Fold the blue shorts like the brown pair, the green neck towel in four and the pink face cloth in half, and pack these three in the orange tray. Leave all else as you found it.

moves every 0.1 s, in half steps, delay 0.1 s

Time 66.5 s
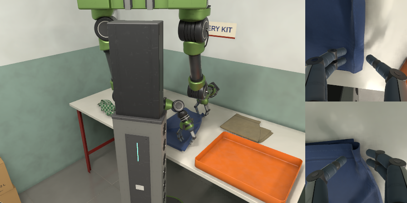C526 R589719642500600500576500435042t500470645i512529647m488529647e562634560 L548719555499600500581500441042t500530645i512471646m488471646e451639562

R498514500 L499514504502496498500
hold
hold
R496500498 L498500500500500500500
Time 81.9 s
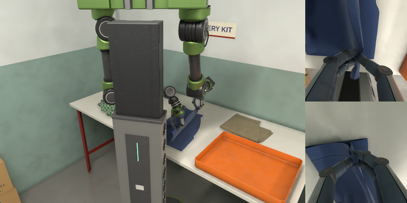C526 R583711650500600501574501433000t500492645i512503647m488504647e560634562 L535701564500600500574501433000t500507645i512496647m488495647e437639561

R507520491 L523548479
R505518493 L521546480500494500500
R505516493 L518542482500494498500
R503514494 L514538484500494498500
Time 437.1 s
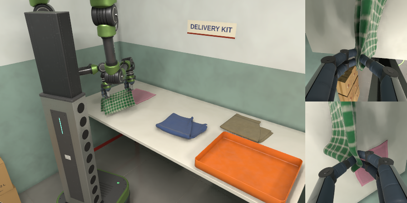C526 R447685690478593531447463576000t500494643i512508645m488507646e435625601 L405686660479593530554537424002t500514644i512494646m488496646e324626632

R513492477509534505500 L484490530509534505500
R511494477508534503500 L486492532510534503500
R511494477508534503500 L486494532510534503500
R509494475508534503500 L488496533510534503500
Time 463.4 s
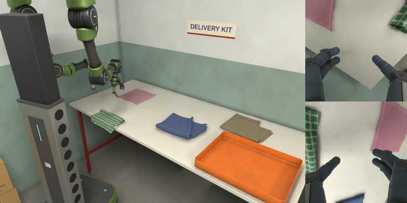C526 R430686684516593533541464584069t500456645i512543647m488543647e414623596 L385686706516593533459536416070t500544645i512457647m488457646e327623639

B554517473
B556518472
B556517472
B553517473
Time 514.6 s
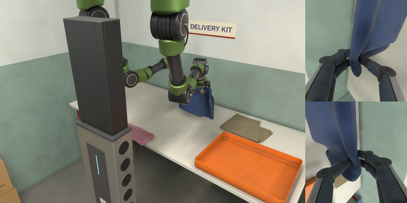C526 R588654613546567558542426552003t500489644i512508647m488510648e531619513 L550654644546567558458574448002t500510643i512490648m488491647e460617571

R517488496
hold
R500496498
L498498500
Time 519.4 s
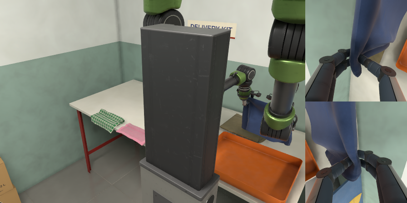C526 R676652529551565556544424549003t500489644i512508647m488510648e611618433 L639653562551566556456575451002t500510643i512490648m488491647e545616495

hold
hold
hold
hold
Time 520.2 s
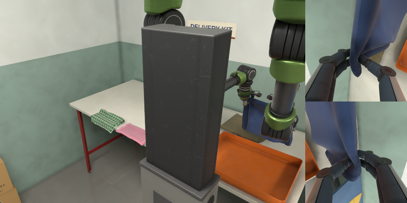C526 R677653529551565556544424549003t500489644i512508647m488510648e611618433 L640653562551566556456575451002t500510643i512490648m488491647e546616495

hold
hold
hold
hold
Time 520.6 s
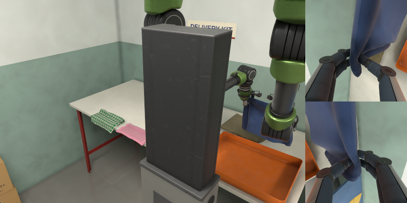C526 R677653529551565556544424549003t500489644i512508647m488510648e611618433 L640653562551566556456575451002t500510643i512490648m488491647e546616495

hold
hold
hold
hold
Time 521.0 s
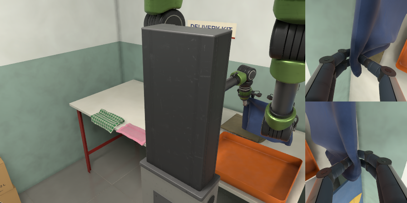C526 R677653529551565556544424549003t500489644i512508647m488510648e611618433 L640653562551566556456575451002t500510643i512490648m488491647e546616495

hold
hold
hold
hold
R498504498 L498504498
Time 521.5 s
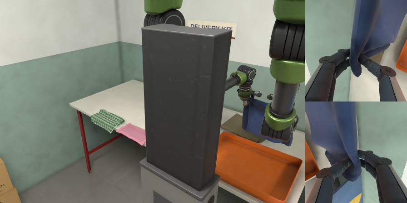C526 R677653529551565556544424549003t500489644i512508647m488510648e611618433 L640653562551566556456575451002t500510643i512490648m488491647e546616495

R498512498 L496510498
R498524498500498502500 L496522498500498502500
R498532500498498502500 L496530498
R498542498 L498540498498498502500
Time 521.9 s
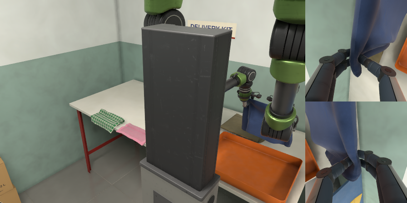C526 R677655529550566556544425549003t500489644i512508647m488510648e611618433 L640655562550566556456575451002t500510643i512490648m488491647e545616495

R498548498498500502500 L498548498498498502500
R497550494496500503500 L495550493496500503500
R491548489496500503500 L489548489496500503500
R483540478496500503500 L481540477496500503500
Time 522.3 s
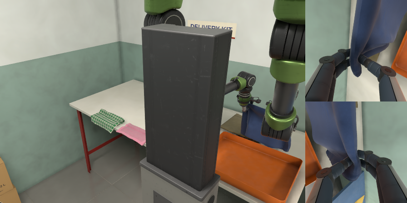C526 R677664528549568555545427551003t500489644i512508647m488510648e612618433 L640664561549568555455573449002t500510643i512490648m488491647e546616495

R472534468496500503500 L472534468496500503500
R467526461496500503500 L467526461496500503500
R465520461496500503500 L463522461496500503500
R463524459496500503500 L463522461496500503500
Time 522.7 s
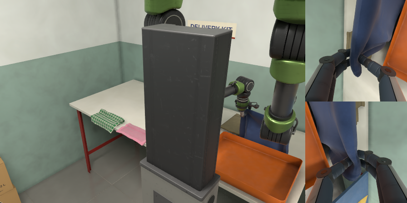C526 R673670524547570553547429553003t500489644i512508647m488510648e609620430 L636670556547570553453571447003t500510643i512490648m488491647e543617493

R465524461496500503500 L465526461496500503500
R467530461495500505500 L466528463495500505500
R468528464495500505500 L466530463495500505500
R468530464495500505500 L466530463495500505500
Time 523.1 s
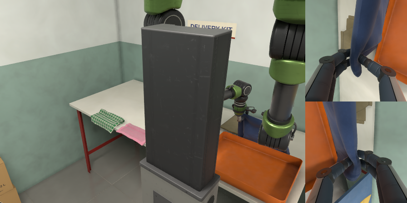C526 R667675517545573551549432555003t500489644i512508647m488510648e606622424 L630674550545573551452568445003t500510643i512490648m488491647e538620489

R466532463493500505500 L466532463495500505500
R468532466493500505500 L468532466493500505500
R468534466493500505500 L468534466493500507500
R470536468493500505500 L470536468493500507500
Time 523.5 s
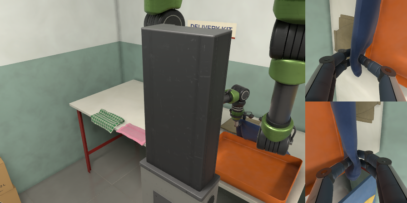C526 R662680511543576548551435557003t500489644i512508647m488510648e603623420 L625680544543576549450565443003t500510644i512490648m488491647e533622487

R472538468493500505500 L470538468493500507500
R474540470493500507500 L472540470493500505500
R476540471493500507500 L475540473493500505500
R476542471493500507500 L475542473493500505500
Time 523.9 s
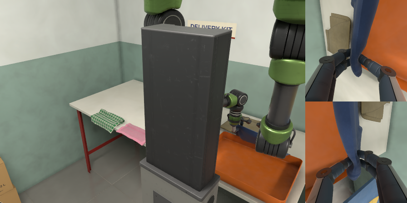C526 R657687506540580545553439559003t500488645i512508647m488510648e601624417 L620687539540580546447561440003t500510644i512490648m488491647e531623485

R476544471493500507500 L475544473493500507500
R475544473493500507500 L475544473491500507500
R475544473491500507500 L475544475491500507500
R477544473491500505500 L475544475491500507500
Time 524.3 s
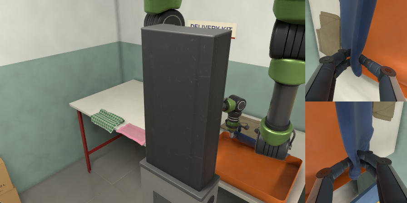C526 R653695502537583542555444562003t500488645i512508647m488510647e600625415 L616695534537583542445556438003t500510644i512490648m488491647e529623484

R477544475491500505500 L475544475493500507500
R477544475493500507500 L477544475493500507500
R475544473493500507500 L475544475493500507500
R475542473493500507500 L475544473491500507500
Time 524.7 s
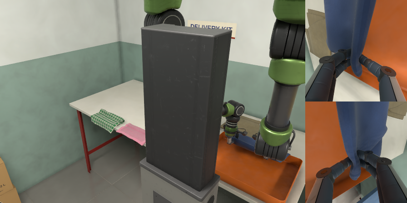C526 R650703497534586538557449564003t500488645i512508647m488509647e599625414 L612703530533586538443551435003t500510644i512490648m488491647e528624483

R476542471491500507500 L473542472491500507500
R474540470491500507500 L474540470491500507500
R472538468491500509500 L472538470491500507500
R470536468491500509500 L470536468491500509500
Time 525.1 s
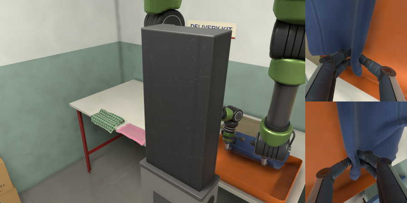C526 R645710493530589534559455567003t500488645i512507647m488509647e599625414 L608710526530589534441545433003t500510644i512490648m488491647e528624483

R470534466491500509500 L468534466491500509500
R468530464491500507500 L466530463491500507500
R467526461493500507500 L467526461493500507500
R463520459493498505500 L465520461493500505500
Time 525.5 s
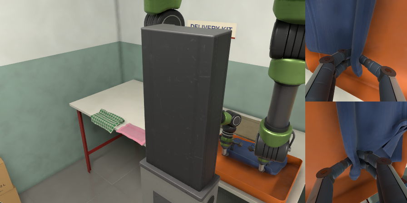C526 R640716487526592529561461569003t500488645i512507647m488509647e598625413 L603716520526592529439539431003t500511644i512490647m488492647e527624482

R463516459 L463514461495500505500
R465510461496500503500 L465510461496500503500
R470506466 L468508466
R475504473 L475504473
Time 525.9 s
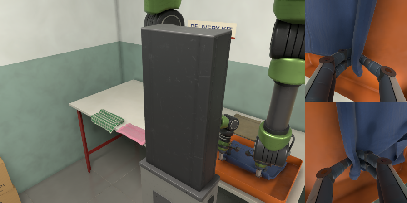C526 R634719480524593527562464570003t500488645i512507647m488509647e596626408 L597719513523593527438535430003t500511644i512490647m488492647e523625480

R482502480 L480502481
R490500487 L489500489
R495500493
hold
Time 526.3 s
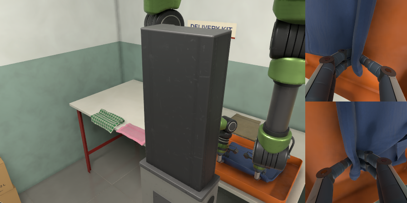C526 R632720477523594526562465570003t500488645i512507647m488509647e594626405 L594719510523594527438535430003t500511644i512490647m488492647e520625478

hold
hold
R495502493498500502500 L495502495498500502500
R491504491 L491504491
R490506487 L487506488498500502500
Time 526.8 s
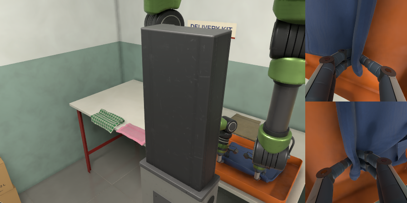C526 R631720477523594526562466570003t500488645i512507647m488509647e594626405 L594720510522594526438535430003t500511644i512490647m488492647e519625478

R490508487498500502500 L488506486498500502500
L491506491
hold
R496500498
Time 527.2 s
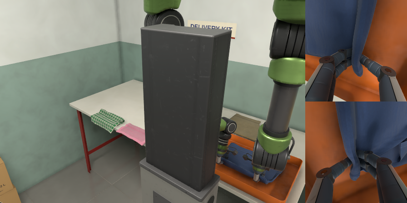C526 R630721475522594525563467571003t500488645i512507647m488509647e593626404 L593721508522594525438534429003t500511644i512490647m488492647e519626477

hold
R498500498
L498498498500500500500
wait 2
L498500500
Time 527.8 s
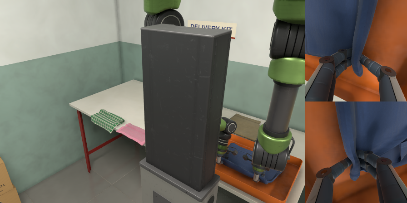C526 R630721475522594525563467571003t500488645i512507647m488509647e593626404 L593720508522594526438534429003t500511644i512490647m488492647e518626477

L498498500500500500500
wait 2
L498500498
hold
Rt500523488i500482491m500481490 Lt500479489i500520490m500518491
Rt500509495i500496496m500495496 Lt500493496i500506495m500504496
Rt500493500i500511500m500509499 Lt500508501i500491499m500490500
Rt500488501i500515500m500513500 Lt500513502i500487500m500486500
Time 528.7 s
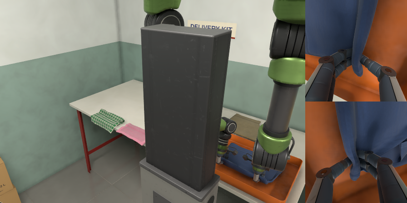C526 R630721475522594525563467571005t500488645i512509646m488510646e593626404 L593720508522594526438534429004t500511644i512489646m488490646e518626477

Rt500487501i500516500m500514500 Lt500514502i500486501m500485501
Rt500490500i500510500m500509500 Lt500512501i500492500m500491500
Rt500497500i500503500m500503500 Lt500503500i500497500m500497500
Lt500499500
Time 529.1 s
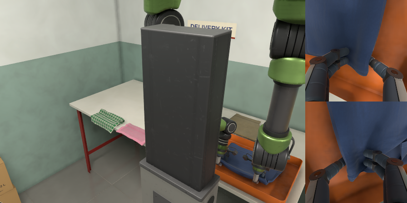C526 R630721475522594525563467571032t500475645i512524646m488524646e593626404 L593720508522594526438534429033t500527646i512476647m488476647e518626477

Rt500503500i500498500m500498500 Li500501500m500501500
Rt500509498i500494499m500494499 Lt500494498i500505499m500504499
Rt500513496i500491498m500490498 Lt500499500i500501500m500501500
Rt500510497m500492498
Rt500504499i500496499m500496499
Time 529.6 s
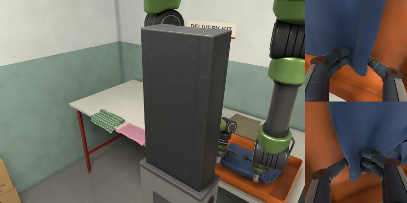C526 R630721475522594525563467571016t500484643i512517645m488517645e593626404 L593720508522594526438534429027t500523645i512479646m488478646e518626477

Rt500499501i500499500m500499500 Lm500499500
Rt500497502i500501501m500501501 Li500499500
Rt500497502i500502501
Rm500501501
Ri500501501
Rt500499501
hold
R496498498 L496500498
R493498495498500502500 L493502495498500502500
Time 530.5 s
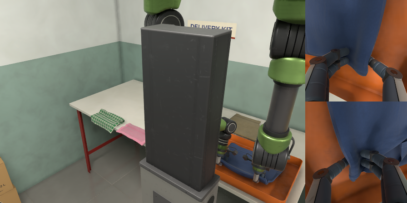C526 R630721475522594525563467571018t500482645i512517646m488517646e593626404 L593720508522594526438534429030t500524646i512477647m488477646e518626477

R491496493 L489502493496500503500
R489496491498500504500 L489498491496500503500
R489494489498500504500 L489496489496500503500
R489492489498500504500 L489494489
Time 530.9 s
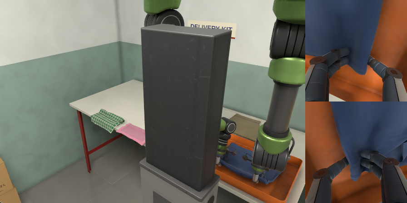C526 R628721474521595523563469571018t500482645i512518646m488517646e593626403 L591720507521595524437531429030t500524646i512477647m488477646e518626477

R491490489 L489492489498500504500
R493490491498500502500 L491490491498500504500
R493490491496500501500 L491488491
R493488493 L493488493498500502500
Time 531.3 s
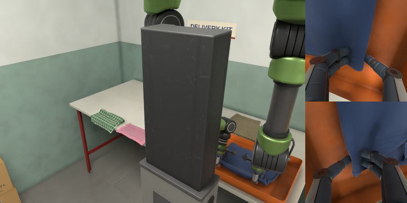C526 R627719472519596522564471572018t500482645i512518646m488517646e592626402 L590719505519596522437529428030t500524646i512477647m488477646e517626477

R491488493498500502500 L493488493498500502500
R493488493498500502500 L495488493498500502500
R495488493t500494500i500505500m500506500 L495486493498500502500
R497486496 L495486495
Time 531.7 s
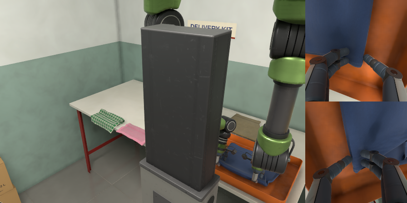C526 R626717471518596520564473572019t500482645i512518646m488517646e592626401 L589717504518596521436527428030t500524646i512477647m488477646e516626476

R497484496500500502500 L497486496
R497484496 L496486498
R498484498i500501500 L496484498
R498484500 L496484498
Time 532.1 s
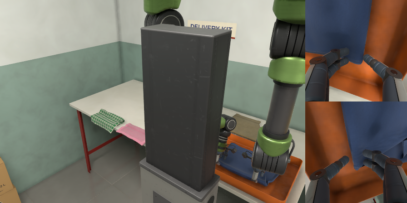C526 R626715470517596520564474572029t500476646i512522646m488523646e591626400 L588715503517596520436527428030t500524646i512477647m488477646e515626476

R498484500500500498500 L498484498
R498484500 L500484500
R500486498502500498500 L500484500502500498500
R500486498502500498500 L500484500
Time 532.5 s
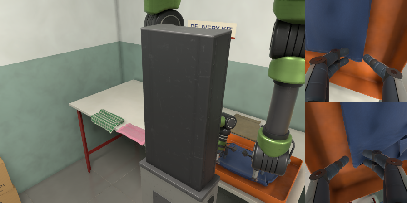C526 R626712470518596520564473572030t500476646i512523646m488523646e591626399 L588712503517596520436527428030t500524646i512477647m488477646e514626475

R500486500 L500486500502500496500
R500484500502500496500 L500486500
R500484500 L500484500502500496500
R500484500504500497500 L500484500
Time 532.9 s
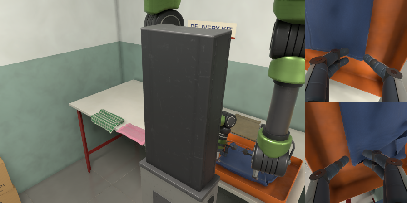C526 R626710471519596521564472572030t500476646i512523646m488523646e590626398 L589710504519596521437529428030t500524646i512477647m488477646e512626475

R500486502 L500486500504500499500
R500488502 L500488500504500499500
R500492500502500498500
L500496500
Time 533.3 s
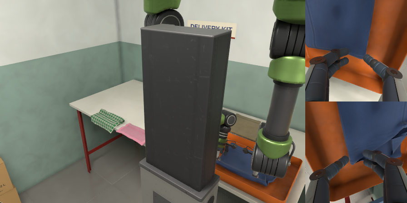C526 R626708471520595523563470571030t500476646i512523646m488523646e589626396 L589708504520595523437531429030t500524646i512477647m488477646e511626474

hold
hold
R502498502t500496500i500505500m500504500
R507496505502502498500t500487500i500513500m500513500
R513492510502504496500t500479500i500521500m500521500
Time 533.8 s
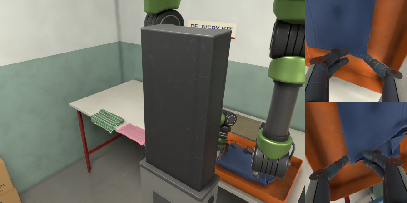C526 R626708471520595524563469571031t500475646i512523646m488524646e589626396 L589708504520595524437531429030t500524646i512477647m488477646e511626474

R518488514505506495500t500476500i500524500m500524500
R524486519505508495500
R527484522507510495500
R531486524507510493500
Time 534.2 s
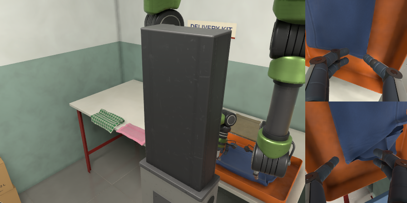C526 R629706473523594525564466569079t500451646i512547647m488547647e590626397 L589708504520595524437531429030t500524646i512477647m488477646e511626474

R531488526507510493500
R533492526507510493500
R533496526507510493500
R533498526507510493500
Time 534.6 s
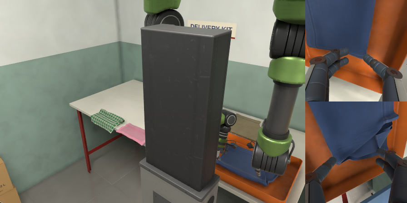C526 R635704478528592527567461563086t500448646i512551647m488551646e591626400 L589708504520595524437531429030t500524646i512477647m488477646e511626474

R533498526505508495500
R533498528505508495500
R533500528503508494500
R531502528503508494500
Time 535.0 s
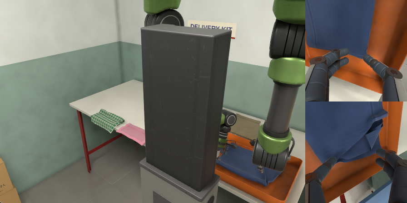C526 R641704483533590528569457558086t500448646i512551647m488551646e593626404 L589708504520595524437531429030t500524646i512477647m488477646e511626474

R531500528503508494500
R531500526505508495500
R533500528505508495500
R533502526505508495500
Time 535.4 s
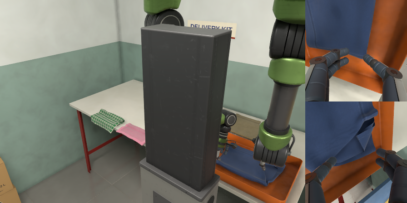C526 R647704488537589528570453554086t500448646i512551647m488551646e596626409 L589708504520595524437531429030t500524646i512477647m488477646e511626474

R533502528505508495500
R531504526505508495500
R531504528505508495500
R529510526505508495500
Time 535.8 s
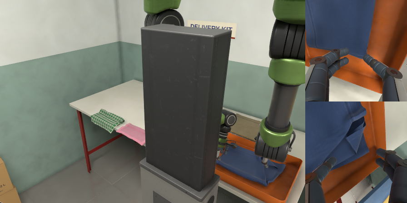C526 R653705493541587529571450549086t500448646i512551647m488551646e599625414 L589708504520595524437531429030t500524646i512477647m488477646e511626474

R527516522
R522528515502504496500
R519532512
R511536507
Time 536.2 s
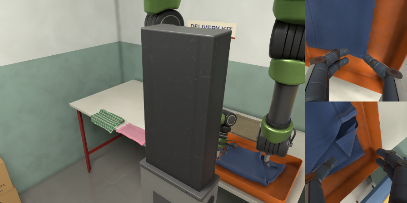C526 R658708497544585529572447546086t500448646i512551647m488551646e603624419 L589708504520595524437531429030t500524646i512477647m488477646e511626474

R507530505500500500500
R504524502
R504518501
R502510500
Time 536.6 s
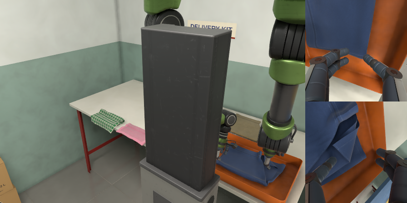C526 R659714498545585529572447545086t500448646i512551647m488551646e605623423 L589708504520595524437531429030t500524646i512477647m488477646e511626474

hold
hold
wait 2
R498500502
R499500504
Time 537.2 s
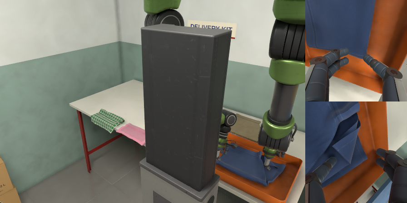C526 R660715498545585529572447545086t500448646i512551647m488551646e606622424 L589708504520595524437531429030t500524646i512477647m488477646e511626474

R499500510
R500500512
R504500517
R508498519
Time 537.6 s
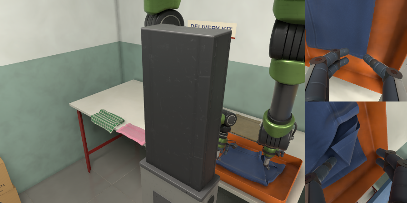C526 R660715500545585529572447545086t500448646i512551647m488551646e607622425 L589708504520595524437531429030t500524646i512477647m488477646e511626474

R509498521
R511498522
R512498520
R512498518
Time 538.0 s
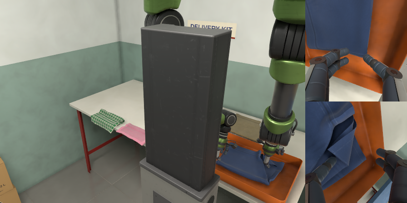C526 R662715504545585529572447545086t500447646i512551647m488551646e609620429 L589708504520595524437531429030t500524646i512477647m488477646e511626474

R514496516t500501500
R516496514
R519490512
R517488510
